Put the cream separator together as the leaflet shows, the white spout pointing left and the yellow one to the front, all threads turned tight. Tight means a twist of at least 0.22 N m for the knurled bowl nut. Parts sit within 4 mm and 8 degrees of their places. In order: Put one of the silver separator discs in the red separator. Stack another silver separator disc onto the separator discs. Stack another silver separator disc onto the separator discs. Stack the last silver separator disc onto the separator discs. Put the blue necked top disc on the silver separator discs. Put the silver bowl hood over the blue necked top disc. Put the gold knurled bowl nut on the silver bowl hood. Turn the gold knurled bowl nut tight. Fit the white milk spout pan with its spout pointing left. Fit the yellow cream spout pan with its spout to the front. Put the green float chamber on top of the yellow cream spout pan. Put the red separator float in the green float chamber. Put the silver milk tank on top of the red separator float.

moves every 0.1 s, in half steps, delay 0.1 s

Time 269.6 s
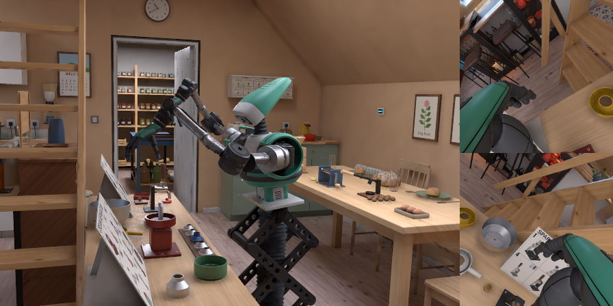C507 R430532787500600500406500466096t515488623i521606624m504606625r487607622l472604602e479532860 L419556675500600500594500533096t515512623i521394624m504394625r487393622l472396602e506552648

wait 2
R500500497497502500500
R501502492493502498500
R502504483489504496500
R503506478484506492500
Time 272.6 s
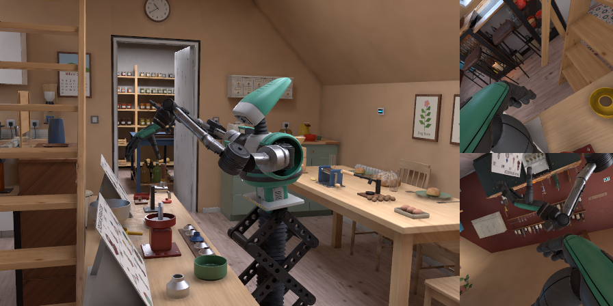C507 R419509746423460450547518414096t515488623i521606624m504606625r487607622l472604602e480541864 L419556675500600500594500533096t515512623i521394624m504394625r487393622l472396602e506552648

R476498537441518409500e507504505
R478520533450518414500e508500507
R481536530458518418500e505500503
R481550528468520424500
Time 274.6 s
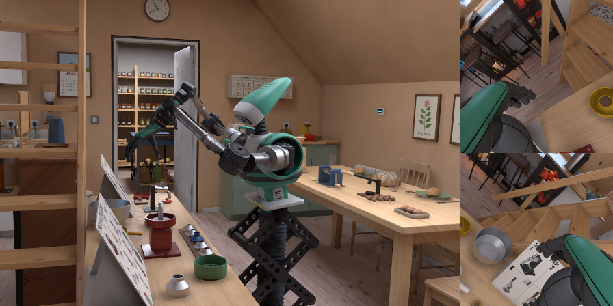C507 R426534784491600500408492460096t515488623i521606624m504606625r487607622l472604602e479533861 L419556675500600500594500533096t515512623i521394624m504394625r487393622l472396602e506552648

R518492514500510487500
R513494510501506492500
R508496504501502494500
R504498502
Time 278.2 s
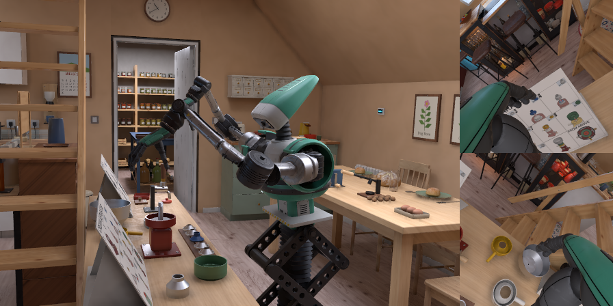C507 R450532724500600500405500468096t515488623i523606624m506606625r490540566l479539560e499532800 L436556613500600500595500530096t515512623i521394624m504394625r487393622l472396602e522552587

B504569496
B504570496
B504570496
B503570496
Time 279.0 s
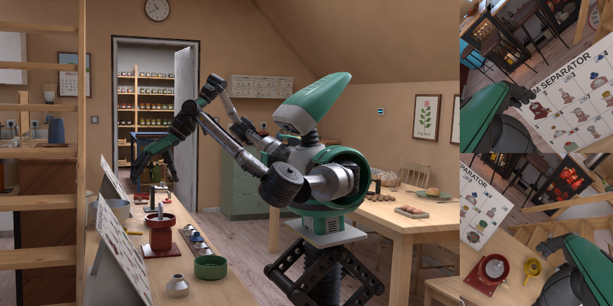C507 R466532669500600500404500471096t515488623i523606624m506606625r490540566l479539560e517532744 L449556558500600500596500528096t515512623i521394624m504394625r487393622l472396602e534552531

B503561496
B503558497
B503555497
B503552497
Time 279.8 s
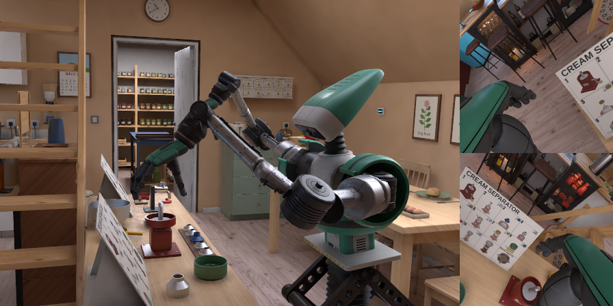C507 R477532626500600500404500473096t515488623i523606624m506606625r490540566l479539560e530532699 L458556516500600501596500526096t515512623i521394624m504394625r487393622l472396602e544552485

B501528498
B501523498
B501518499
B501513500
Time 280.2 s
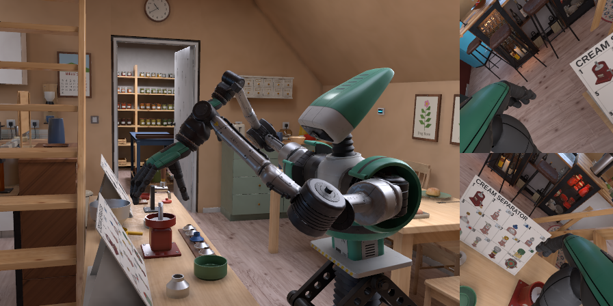C507 R480532616500600500404500473096t515488623i523606624m506606625r490540566l479539560e534532686 L461556505500600501597500526096t515512623i521394624m504394625r487393622l472396602e546552473

B500507500
hold
hold
hold
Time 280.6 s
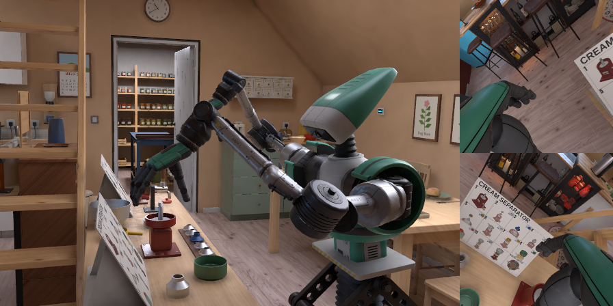C507 R481532613500600500404501473096t515488623i523606624m506606625r490540566l479539560e535532683 L461556503500600501597500526096t515512623i521394624m504394625r487393622l472396602e546552470

hold
hold
R492520506t500502501i500495501m500498500
R484544518t500507501i500489501m500492500
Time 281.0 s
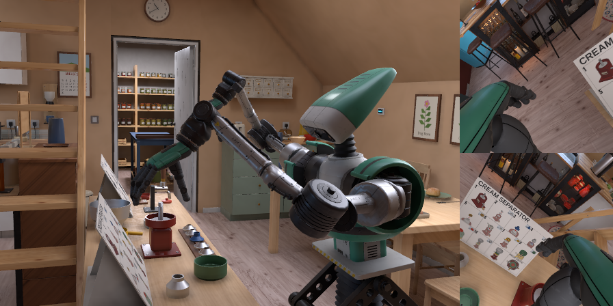C507 R480532614500600500404500473096t515488623i523605624m506606625r490540566l479539560e535532683 L461556503500600500597500526096t515512623i521394624m504394625r487393622l472396602e546552470

R478572533t500511501i500486501m500488500
R472594542t500512501i501489500m500488500
R475608545501502502500t500507500i501496500m500495500
R481612543t500505500i500498500m500495500
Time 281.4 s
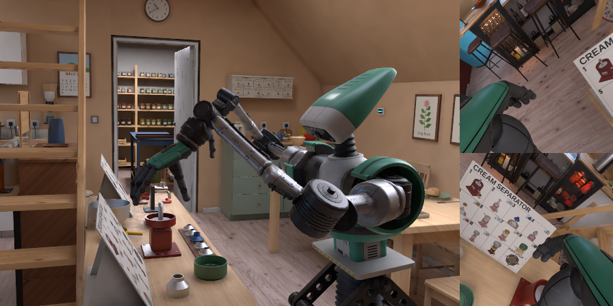C507 R475550621501600500404501473076t515500625i524590626m506593625r490540566l479539560e538541688 L461556503500600500597500526096t515512623i521394624m504394625r487393622l472396602e546552470

R488614543t500503500i500498500m500498500
R493614543t500514500i499492500m500492499r500500498l500500498
R501616543t500502500i500499500m500499500r500500499l501500500
R505616542i500502500m501499500e561552516 Le500498500
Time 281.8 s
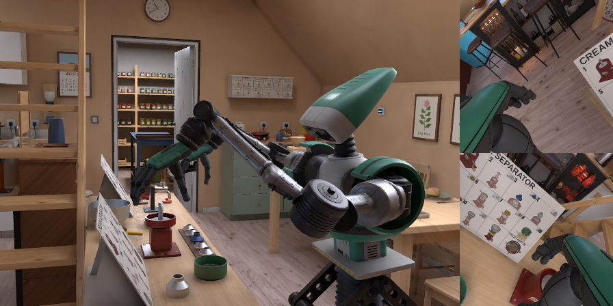C507 R473574630500600500404500473061t515510625i523585626m506588625r490540565l478539559e549554694 L461556503500600501597500526096t515512623i521394624m504394625r487393622l472396602e546552470

R509616541r500500501l500500501e561552510
R515614539501500502500
R523616538
R525614539
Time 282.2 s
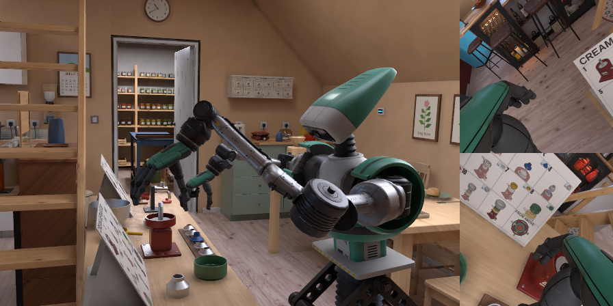C507 R476599638500600500404500473068t515506624i524588626m507588625r490540566l479539560e563565697 L461556503500600500597500526096t515512623i521394624m504394625r487393622l472396602e547552470

R530610535502502499500e560524499
R530600532e553522496
R526576523
R520552515
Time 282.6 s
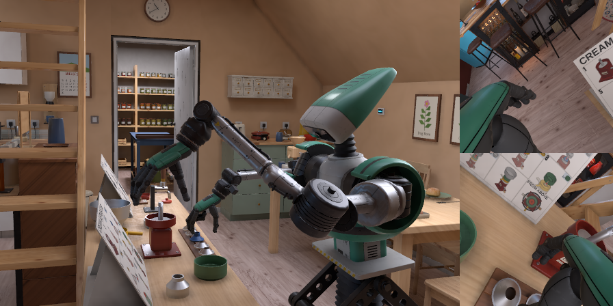C507 R482622645500600500403500474068t515505624i524588626m507588625r490540566l478539560e576570697 L461556503500600500597500526096t515512623i521394624m504394625r487393622l472396602e547552470

R511526507
R502508503
hold
hold
hold
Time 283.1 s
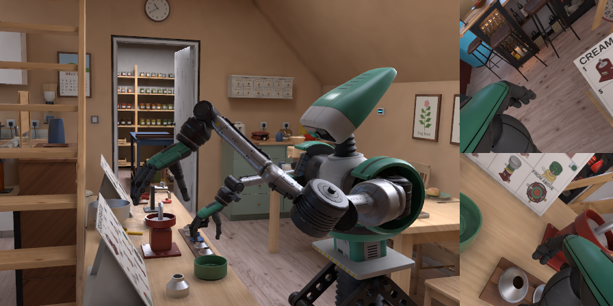C507 R484627646500600500403500474068t515505624i524588626m507588625r490540566l478539560e579570696 L461556503500600500597500526096t515512623i521394624m504394625r487393622l472396602e547552470

hold
R500498500
hold
R500498500
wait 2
R500516497
R501534492
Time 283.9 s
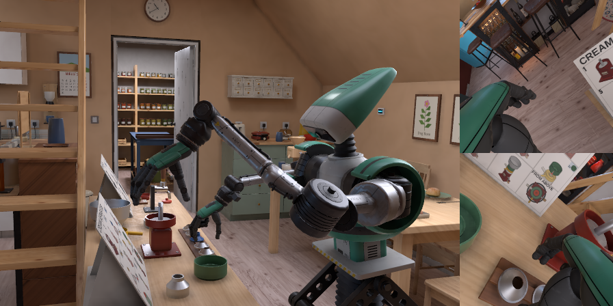C507 R483627646500600500403500474068t515505624i524588626m507588625r490540566l478539560e579570696 L461556503500600500597500526096t515512623i521394624m504394625r487393622l472396602e547552470

R501546492e481480505
R502550493e477474506
R502544496e474478503
R499534498501500502500e480482503
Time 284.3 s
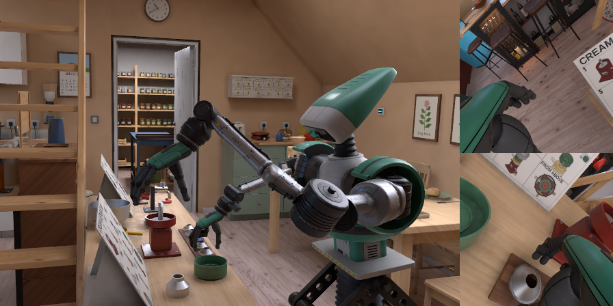C507 R484637644501600500403500474068t515505624i524588626m507588625r490540566l478539560e576566697 L461556503500600500597500526096t515512623i521394624m504394625r487393622l472396602e547552470

R500518500e490486503
hold
hold
hold
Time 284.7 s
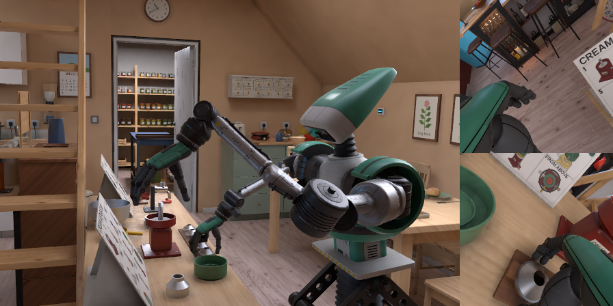C507 R484640644500600500403500474068t515505624i524588626m507588625r490540566l478539560e573564698 L461556503500600500597500526096t515512623i521394624m504394625r487393622l472396602e547552470

Rt500503500i500498500m500497500
Rt500505500i500496500m500495500
Rt500505500i500496500m500495500
Rt500505500i500496500m500495500
Rt500504500i500496500m500496500
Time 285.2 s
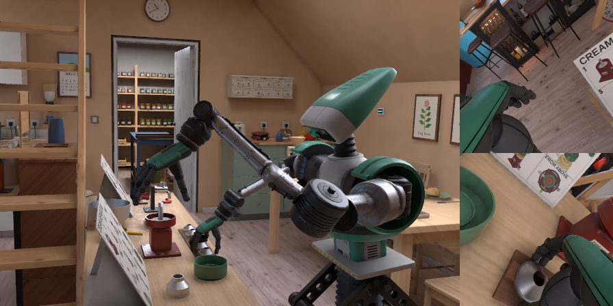C507 R484640644500600500403500474060t515509624i524585626m507584625r490540566l478539560e573564698 L461556503500600500597500526096t515512623i521394624m504394625r487393622l472396602e547552470

Rt500501500i500499500m500499500
Rt500505500i500498500m500498500r500500498l500500498
Rr500500497l501500497
R500496500t500506500i500498500m500497500
R500476500i500497500m500496500r500500497l501501497
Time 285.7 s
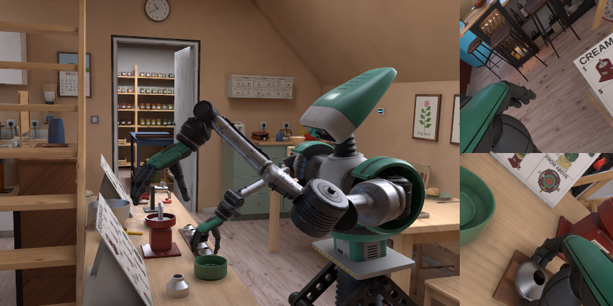C507 R484640644500600500403500474055t515512625i524582626m507582625r490540564l479539558e573564698 L461556503500600500597500526096t515512623i521394624m504394625r487393622l472396602e547552470

R496452501500498500500r500500497
R481428505500496500500
R466412512500494500500t500506499r500501498l500501498e496500501
R456406515499492498500e483502501
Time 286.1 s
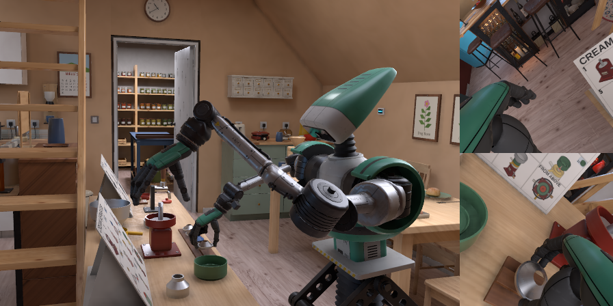C507 R482631645500600500404500473054t515512625i524582626m507581626r490540561l479540555e574563698 L461556503500600500597500526096t515512623i521394624m504394625r487393622l472396602e547552470

R450406517499494498500e470498501
R444408519500494500500e459492499
R442412520500494500500e449490497
R438416521498494501500
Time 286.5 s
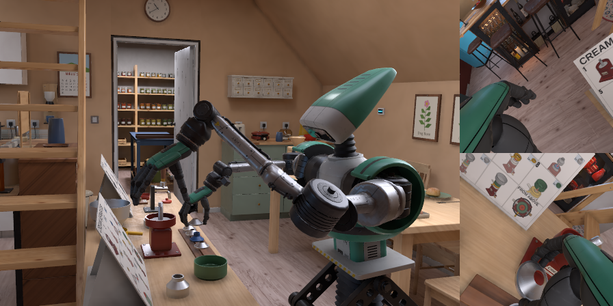C507 R471611649500600500405500468054t515513624i524582626m507581626r491541560l479541554e568563698 L461556503500600500597500526096t515512623i521394624m504394625r487393622l472396602e547552470

R433422522500494500500
R426426525500492500500
R421436526500492500500
R420460528501494502500
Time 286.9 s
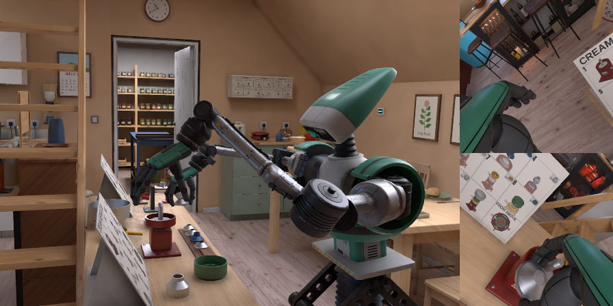C507 R457594654500600500407500463054t515513624i524582626m507581626r491541560l479541554e556558696 L461556503500600500597500526096t515512623i521394624m504394625r487393622l472396602e547552470

R424486527501494502500
R439510523
R460524517500498503500
R482520509
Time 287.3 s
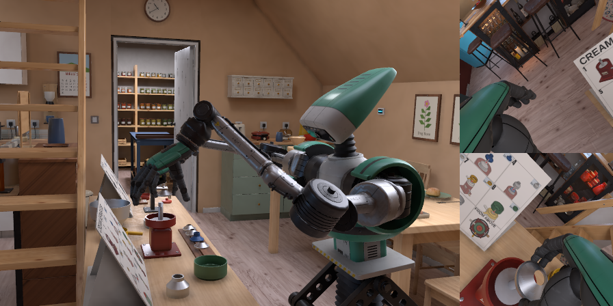C507 R441590660500600500409500459054t515513624i524582626m507581626r491541560l479541554e542554692 L461556503500600500597500526096t515512623i521394624m504394625r487393622l472396602e547552470

hold
R501500502500500500500
hold
hold
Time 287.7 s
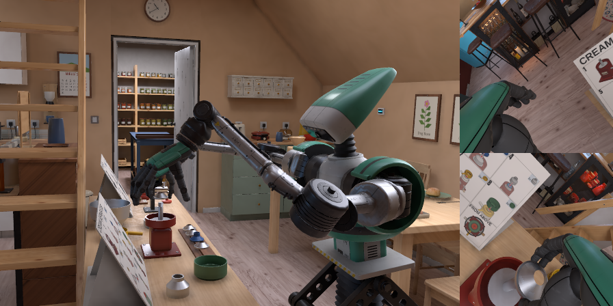C507 R439592661500600500409500458054t515513624i524582626m507581626r491541560l479541554e541553691 L461556503500600500597500526096t515512623i521394624m504394625r487393622l472396602e547552470

hold
hold
R502512493
R503526488
R503536490
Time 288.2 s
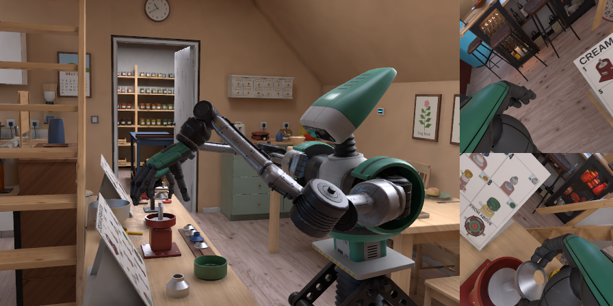C507 R439593660500600500409500458054t515513624i524582626m507581626r491541560l479541554e541554691 L461556503500600500597500526096t515512623i521394624m504394625r487393622l472396602e547552470

R500540497
R500542500
R500542500
R500542500
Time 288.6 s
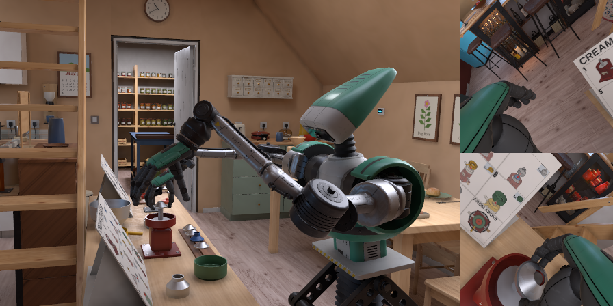C507 R439602659500600500409500458054t515513624i524582626m507581626r491541560l479541554e541555691 L461556503500600500597500526096t515512623i521394624m504394625r487393622l472396602e547552470

R500538500501500502500
R500532500
R500526500
R500514500
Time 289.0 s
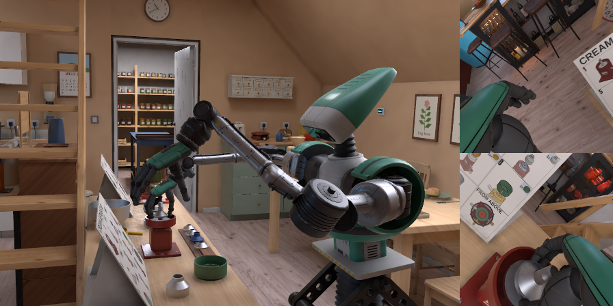C507 R439610659500600500409500458054t515512624i524582626m507581626r491541560l479541554e541556691 L461556503500600500597500526096t515512623i521394624m504394625r487393622l472396602e547552470

hold
Rt501506500m500496499r499501499
hold
Rt501505500m500497499
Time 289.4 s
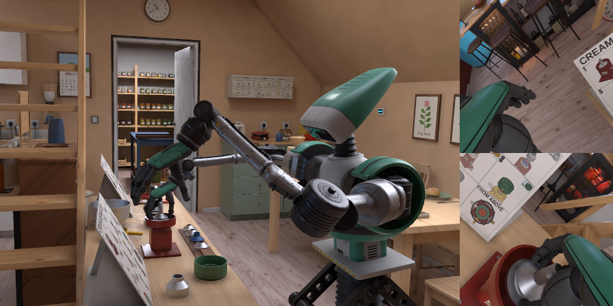C507 R439612659499600500409499458054t515512624i524581626m507581625r490541559l479541554e541556691 L461556503500600500597500526096t515512623i521394624m504394625r487393622l472396602e547552470

Rt500502500i500499500m500499500r501500500
R503500500t500499500i500501500m500501501
Ri500502500m500502501
R500494500t500498500i500502500m500502500
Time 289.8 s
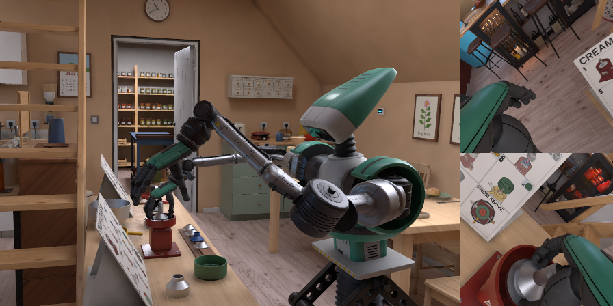C507 R439612659499600500409499458055t515511624i524582626m507581625r491542559l479541553e541556691 L461556503500600500597500526096t515512623i521394624m504394625r487393622l472396602e547552470

R500474500t500497500i500503500m500503500
R500450500t500494500i500506500m500506500r499499501l500500501
R501426502i500505500r499500502l500500502
R505412506r499500503l500500503
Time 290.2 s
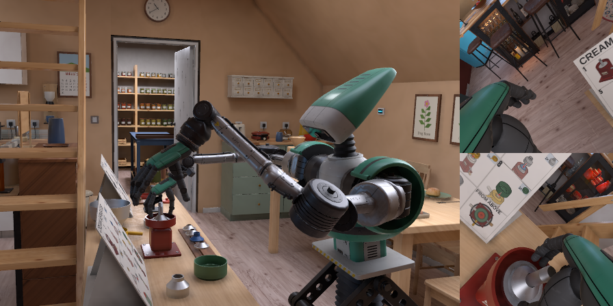C507 R439607659499600500409499458063t515508624i524586626m507585625r491542559l479541554e542555691 L461556503500600500597500526096t515512623i521394624m504394625r487393622l472396602e547552470

R511420524499502498500r500500503l500500503
R519444546499504498500
R529478572500506500500r500500502l500500502
R536510591502508499500r500500502
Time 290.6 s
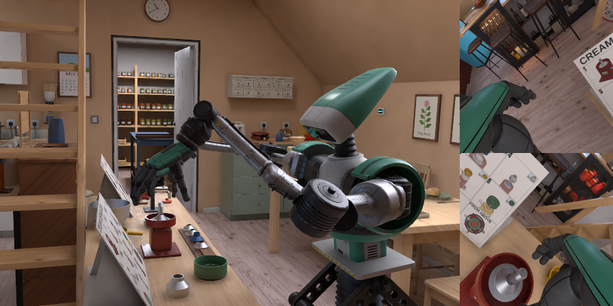C507 R441591664500600500409500459069t515505624i524589626m507588626r490541563l478541557e544554692 L461556503500600501597500526096t515512623i521394624m504394625r487393622l472396602e547552470

R541538600502508499500l500499501
R542554602500508500500r500499501e550524514 Le500498500
R540564599500506500500r500499501l500499501
R537570596500506500500
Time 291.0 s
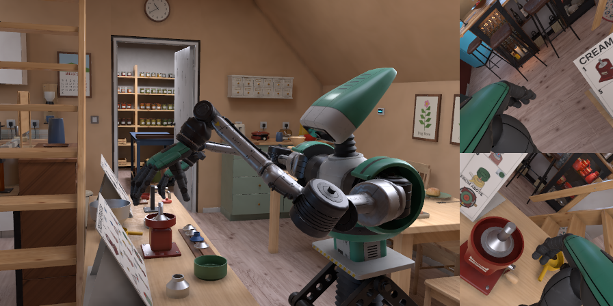C507 R449597685500600500406500465069t515505624i524589626m507588626r490541565l478540558e554558696 L461556503500600500597500526096t515512623i521394624m504394625r487393622l472396602e547552470

R536576594502508499500r500500501
R536576591502508499500l501500501
R534576585500506500500
R531572578501506502500
